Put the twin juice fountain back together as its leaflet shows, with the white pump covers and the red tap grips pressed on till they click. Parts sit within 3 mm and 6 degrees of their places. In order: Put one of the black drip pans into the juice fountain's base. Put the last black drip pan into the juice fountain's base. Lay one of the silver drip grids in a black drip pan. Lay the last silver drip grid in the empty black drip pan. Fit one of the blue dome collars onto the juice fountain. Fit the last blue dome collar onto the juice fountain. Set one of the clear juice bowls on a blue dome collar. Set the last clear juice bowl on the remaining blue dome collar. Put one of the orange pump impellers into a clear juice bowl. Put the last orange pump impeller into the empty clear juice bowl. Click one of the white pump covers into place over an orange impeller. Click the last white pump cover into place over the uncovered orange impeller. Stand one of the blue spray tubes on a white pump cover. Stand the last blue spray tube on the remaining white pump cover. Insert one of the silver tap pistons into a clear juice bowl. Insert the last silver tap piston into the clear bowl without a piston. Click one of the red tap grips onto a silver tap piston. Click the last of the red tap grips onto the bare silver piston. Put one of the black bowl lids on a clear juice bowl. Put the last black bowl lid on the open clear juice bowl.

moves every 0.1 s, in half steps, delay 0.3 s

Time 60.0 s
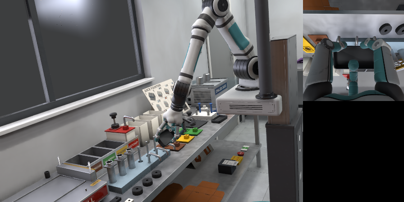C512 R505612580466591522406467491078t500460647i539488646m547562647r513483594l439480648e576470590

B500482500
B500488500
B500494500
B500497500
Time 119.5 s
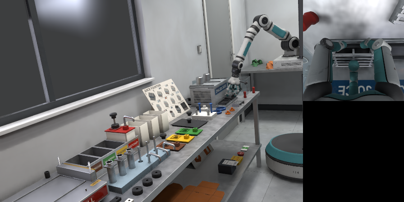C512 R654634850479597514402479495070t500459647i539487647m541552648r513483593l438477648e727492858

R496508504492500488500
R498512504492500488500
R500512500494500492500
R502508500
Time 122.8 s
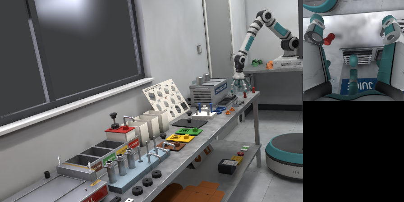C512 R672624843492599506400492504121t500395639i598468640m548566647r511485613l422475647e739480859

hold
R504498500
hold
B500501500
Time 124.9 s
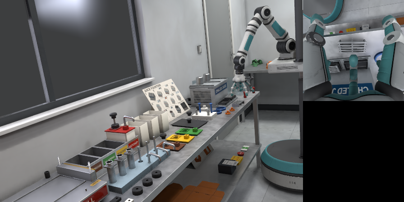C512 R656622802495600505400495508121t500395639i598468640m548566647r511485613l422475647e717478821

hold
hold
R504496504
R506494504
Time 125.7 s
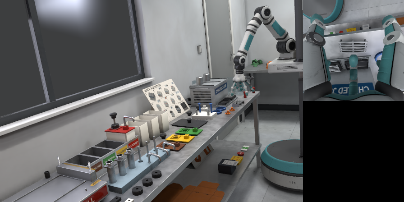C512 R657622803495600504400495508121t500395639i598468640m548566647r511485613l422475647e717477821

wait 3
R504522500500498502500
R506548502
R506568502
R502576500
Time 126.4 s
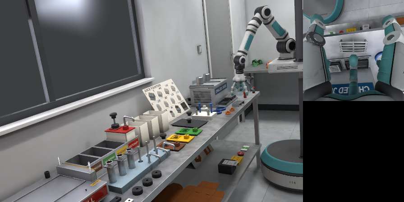C512 R657622803495600504400494508121t500395639i598468640m548566647r511485613l422475647e717477821

R502566500
R502544502
R502520502
hold
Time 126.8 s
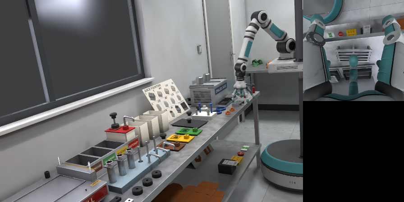C512 R657638803495600505400494507121t500395639i598468640m548566647r511485613l422475647e709485818

hold
hold
Rm491487502l516505502
Rm489485503l519506503
Rm489485502l518505502
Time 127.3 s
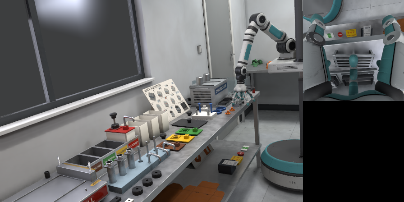C512 R657642803494600505400494507121t500395639i598468640m548566647r511485613l422475647e705489817

Rm492489500l513504500
Rm491488500l515505500
Rm489488500l515507500
Rm489490500
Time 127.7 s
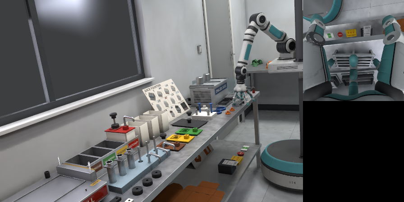C512 R657642803494600504400494507112t500395639i598468640m541555649r511485613l436478649e705489817

Rt500499499m488490500
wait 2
R502478500
R502456500
R500438502
R492430508500498500500
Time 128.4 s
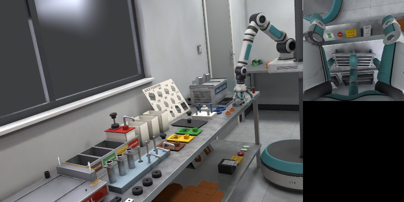C512 R657642803494600505400494507112t500394638i598468640m541553648r511485613l438478648e705489817

R475440519500496500500
R455458531500494500500
R433470544500490500500
R419472552500488500500
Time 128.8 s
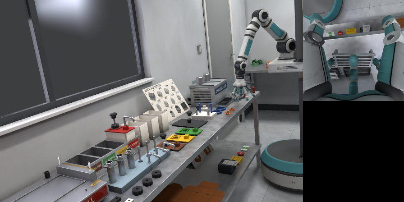C512 R656630804494600504400494506112t500394638i598468640m541553648r511485613l438478648e712482820

R427480548500490500500
R443488538500492500500
R465510525
R482530512
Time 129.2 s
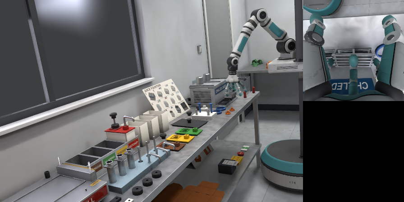C512 R643623812494600504400494499112t500394638i598468640m541553648r511485613l438478648e710482826

R494538504
R500534502
R504520502
hold
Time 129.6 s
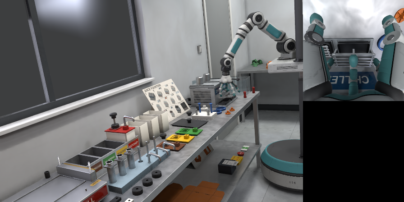C512 R633625818495600503400495496112t500394638i598468640m541553648r511485613l438478648e705487828

hold
hold
R502498500
hold
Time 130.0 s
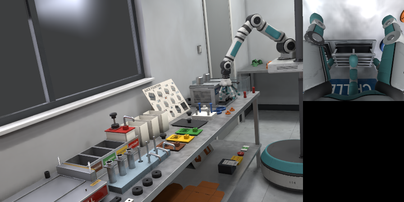C512 R633630818494600503400494496112t500394638i598468640m541553648r511485613l438478648e702490828

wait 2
R504504500508498510500
R504510500512498518500
R504514498510498518500
R504516498508498514500
R508510496
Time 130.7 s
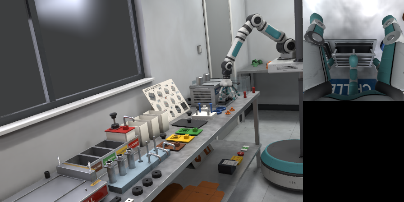C512 R633631818490599507401490495112t500394638i598468640m541553648r511485613l438477648e702489827

R510502496
R504498500496500494500
R500502502492500488500
R498508504492500488500
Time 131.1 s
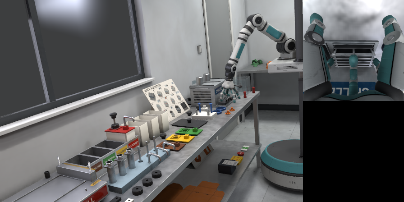C512 R634634818482598512402483493112t500394638i598468640m541553648r511485613l438477648e703490824

R498512504492500488500
R500512502494500492500
R500508500
R500504502
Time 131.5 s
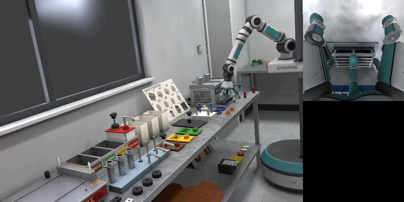C512 R634636818491599506401491494112t500394638i598468640m541553648r511485613l438477648e700492826

R500502502
R500502502
hold
hold
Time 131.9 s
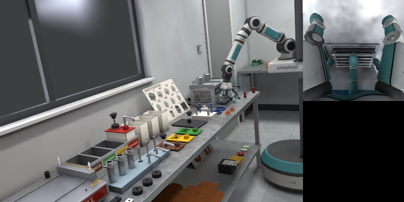C512 R633638818492600505400492494112t500394638i598468640m541553648r511485613l438477648e699494827

Rt500505504m506508500l491497500
Rt500499500m507510499l489496499
Rt500499500m508512498l486496498
Rm507510498l487496498
Rt500500499m504506499l491499499
Rt500501500m500502500l496501500
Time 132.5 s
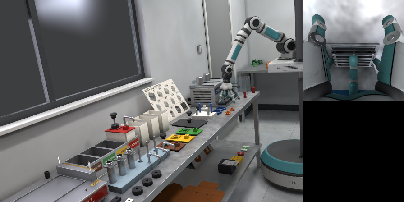C512 R633638818492600505400492494114t500396640i598468640m544558649r511485613l433475649e699494826

Rm498500500l500502500
Rt500501500l502502500
hold
hold
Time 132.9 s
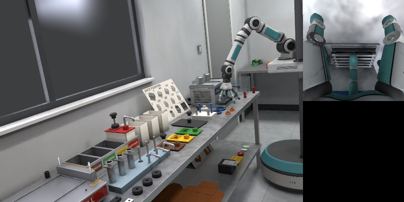C512 R633638818492600505400492494122t500394639i598468640m549567647r511485613l421473647e699494827

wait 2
R502478500
R502458500
R504448494500498500500
R504448484500496500500
R503460460500490500500
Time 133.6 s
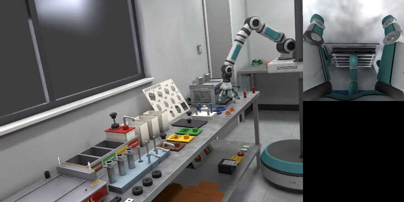C512 R633637818492600505400492494121t500395639i598468640m548566647r511485613l423474647e699493827

R502476434500482500500
R500482412500476500500
R495484400500472500500
R477488397500468502500
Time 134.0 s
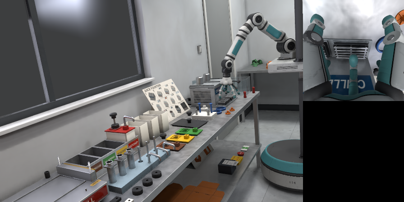C512 R633627814492600504401492490121t500395639i598468640m548566647r511485613l423474647e704487826

R457492403500464502500
R436498414500464502500
R422500424500466502500
R418504436498470502500
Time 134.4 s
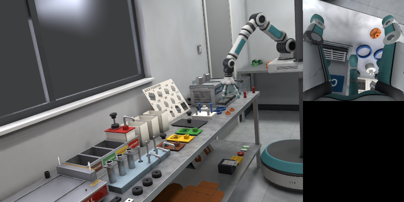C512 R630624793490599503405492470121t500395639i598468640m548566647r511485613l423474647e705490816

R423504450498474504500
R441504466500480504500
R463500477500486502500
R484498490
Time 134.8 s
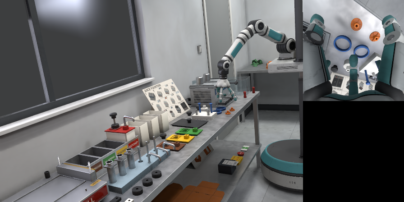C512 R614624776489599501416491447121t500395639i598468640m548566647r511485613l423474647e698503809

R496498498
hold
hold
Rt500505503i507498495m496495500r497504509l507503500
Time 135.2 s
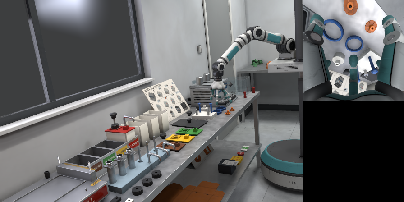C512 R605625770488599500422491438121t500395639i598468640m548566647r511485613l423474647e694512807

Rt500490493i513496490m491488502r493509514l514505502
Rt500483488r493510515l514505502
Rt500483487m492489501r492511514l513504501
Rm494492499r491512512l509503499
Rm495494499r491512512l507502499
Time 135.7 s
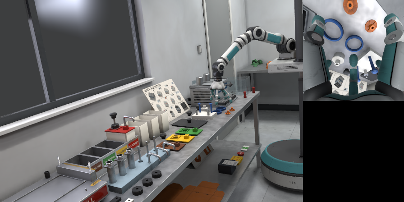C512 R604625770488599500422490438114t500396640i603467636m545562647r509488620l428477647e694512807

Rt500498498m496494498r490513511l506502498
Rr490514510
Rr489515509
Rr489515508
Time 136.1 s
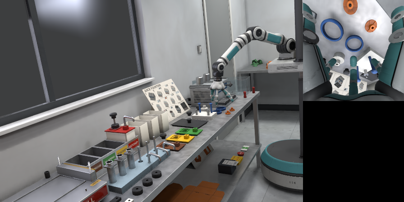C512 R604625770488599500422490438107t500380627i610465631m536550648r499501635l442481648e694512807

Rr489516507
Rr488516505
Rr488517504
Rr489515502
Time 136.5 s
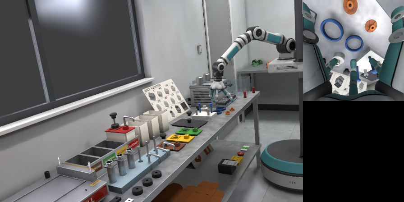C512 R604625770488599500422490438120t500378625i610465631m534546646r485520648l446482646e694512807

Rr490514501
Rr491513499
Rr491512498
Rr492512498
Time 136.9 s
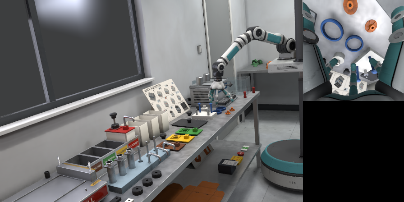C512 R604625770488599500422490438134t500378625i610465631m534546646r473536653l446482646e694512807

Rr491512497
Rr491512496
Rr491511496
Rr494509497
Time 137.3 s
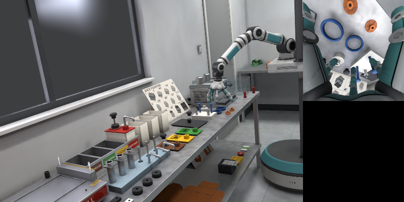C512 R604625770488599500422490438145t500378625i610465631m534546646r463551652l446482646e694512807

hold
hold
R502512498
R502530498
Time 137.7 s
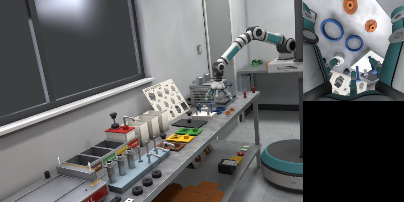C512 R604625770488599500422490438156t500378625i610465631m534546646r454563648l446482646e694512807

R504550498
R504560498
R502562500
R502554502498500502500
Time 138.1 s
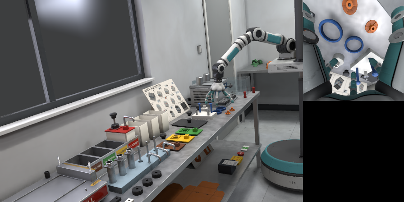C512 R604630770488599500422491438158t500378625i610465631m534546646r452566647l446482646e692517806

R502542502
R504528500
R502512500
Rm499502500
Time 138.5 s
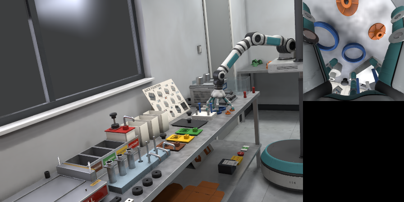C512 R604642769488599499422490438158t500378625i610465631m534546646r452566647l446482646e690523805

Rm498503500
Rm497504501l500500501
Rm491493501l511504501
Rm491492502l511504502
Rm493493501l510504501
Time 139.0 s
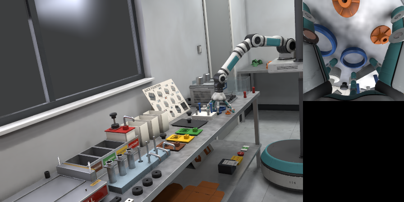C512 R604646769487599499422490438158t500378625i610465631m534545646r452566647l446482646e689526805

Rm497496501
Rm498498500
Rm497497500l502501500
Rm497497500l501500500
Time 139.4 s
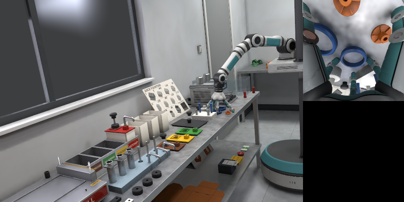C512 R604645770487599499422490438151t500378625i610465631m527539648r452566647l453485648e689526805

Rm496496500
Rm497497501
Rl500500501
Rm499499501
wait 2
R504480502
R504456504
R502426510m497497500l503501500
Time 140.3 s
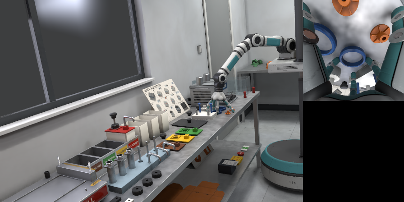C512 R604645769487599499422489438150t500378625i610465631m525537649r452566647l453485649e690525805

R501410522m496496500l505502500
R495404544m495495500l507503500
R490408568m494495500
R486408580m493494499
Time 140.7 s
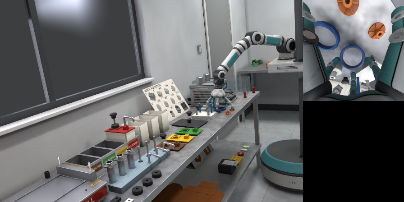C512 R604637770487599499422489438149t500378625i610465631m524537650r452566647l453485649e691519806

R486406582
R488406582
R488406582
R488408584
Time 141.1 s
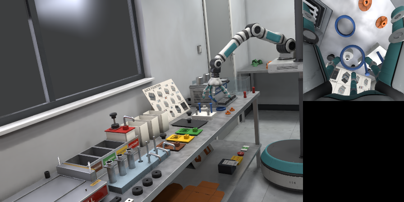C512 R602617783487599499422489438149t500378625i610465631m523536651r452566647l454484650e694505814

R486410586
R486414590
R487420594
R485432602
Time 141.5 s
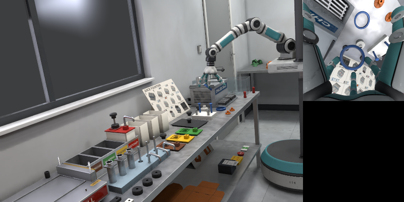C512 R599597801487599499422489438148t500378625i610465631m523536651r452566647l454484650e699495824

R483446609
R483470609
R483492605
R486504586
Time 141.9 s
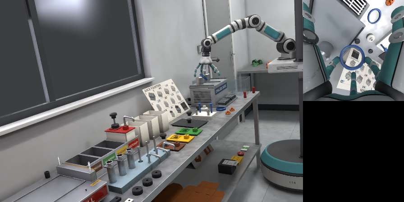C512 R595580822487599499422489438148t500378625i610465631m523536651r452566647l454484650e701490833

R492508564
R497516536
R500524514
R502516502
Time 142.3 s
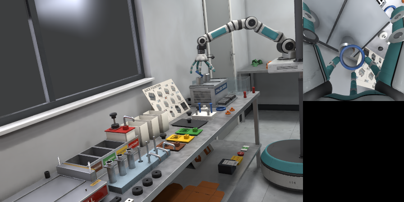C512 R591577844488599499422490438148t500378625i610465631m523536651r452566647l454484650e698493842

hold
hold
hold
hold
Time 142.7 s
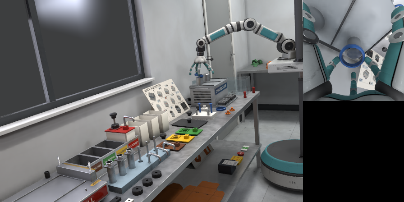C512 R590581849488599499422490438148t500378625i610465631m523535651r452566647l454484650e697495844

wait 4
R504498500
hold
R504496500
hold
hold
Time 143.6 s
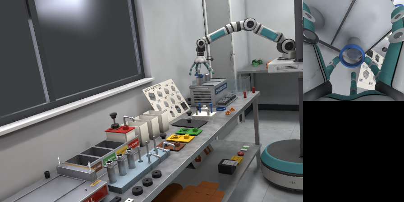C512 R590581849488599499422490438147t500378625i610465631m522535651r452566647l454484650e697495844

R502496496500500490500
R500498492501500480500
R500508492501500480500
R502516496500500486500
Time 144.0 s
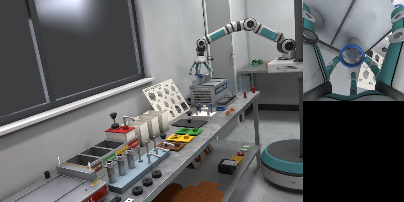C512 R590581849488599499422490438148t500378625i610465631m523535651r452566647l454484650e697495844

R504528500
R504542500
R504554500500500500500
R504558500
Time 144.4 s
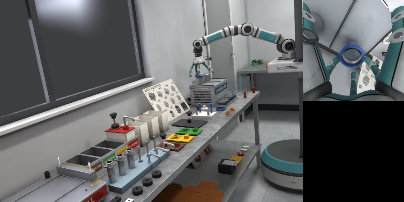C512 R590583847501600500421500438148t500378625i610465631m523535651r452566647l454484650e690505843

R504546500
R504528500
hold
R504502500
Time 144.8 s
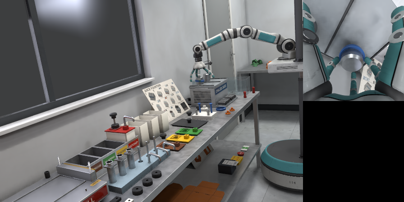C512 R590594847502600499421501438148t500378625i610465631m522536651r452566647l453484650e688509843

hold
hold
Rt500509508m508511500l495498500
Rt500499500m510514500l491497500
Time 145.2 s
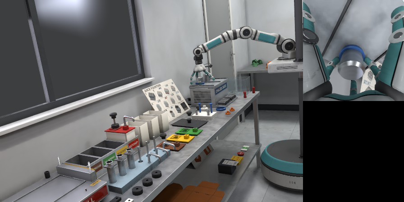C512 R590598847501600499421501438148t500378625i610465631m522536651r452566647l453484650e688510843

Rt500499499m511515500l488496500
Rt500497497m508509499l493498499
Rt500501500m503501497l499500498
Rt500504502m503499498
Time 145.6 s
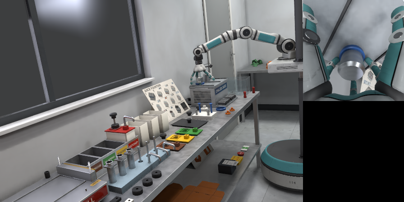C512 R590598847502600499421501438150t500382630i610465631m526543651r452566647l450483650e688510843

Rm501497498l503501498
Rm501497498l501501498
hold
hold
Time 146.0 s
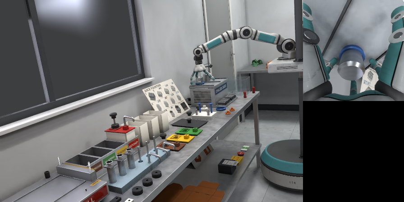C512 R590598847502600499421501438157t500381628i610465631m533549649r452566647l445482648e688510843

R504474502
R504448502
R504422500
R506412498
R514428488
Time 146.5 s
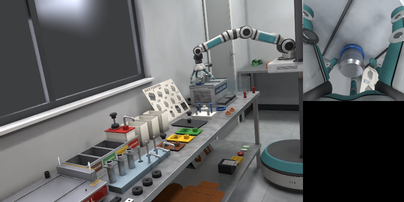C512 R590595847501600499421501438155t500383629i610465631m534546647r452566647l446483647e688509843

R525454471500502500500
R545484449500506500500
R562504428500508500500
R574514412500508500500
